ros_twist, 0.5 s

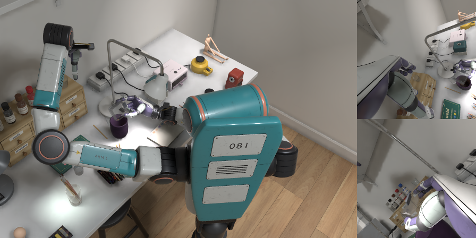R 493 330 147, -48 86 15, 87 45 19, 58, tips 14 10 122, 24 82 123, 6 83 122, -8 28 64, -17 31 57. L 413 471 451, 0 0 -100, -100 0 0, 93, tips 15 10 122, 21 -103 119, 4 -105 123, -13 -106 119, -28 -101 98. Camera -599 271 1277, 66 -11 -74, -11 -99 6

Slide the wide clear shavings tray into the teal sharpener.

right_twist: {linear: {x: -0.007, y: -0.001, z: 0.008}, angular: {x: -0.03, y: -0.17, z: 0.02}}
right_gripper: {position: 0.044}
right_thumb: {thumb_x: 0.000, thumb_y: 0.000, thumb_z: 0.000}
right_index: {index_x: 0.000, index_y: 0.000, index_z: 0.000}
right_middle: {middle_x: 0.000, middle_y: 0.000, middle_z: 0.000}
right_ring: {ring_x: 0.000, ring_y: 0.000, ring_z: 0.000}
right_little: {little_x: 0.000, little_y: 0.000, little_z: 0.000}
left_twist: {linear: {x: 0.000, y: 0.000, z: 0.000}, angular: {x: 0.00, y: 0.00, z: 0.00}}
left_gripper: {position: 0.093}
left_thumb: {thumb_x: 0.000, thumb_y: 0.000, thumb_z: 0.000}
left_index: {index_x: 0.000, index_y: 0.000, index_z: 0.000}
left_middle: {middle_x: 0.000, middle_y: 0.000, middle_z: 0.000}
left_ring: {ring_x: 0.000, ring_y: 0.000, ring_z: 0.000}
left_little: {little_x: 0.000, little_y: 0.000, little_z: 0.000}
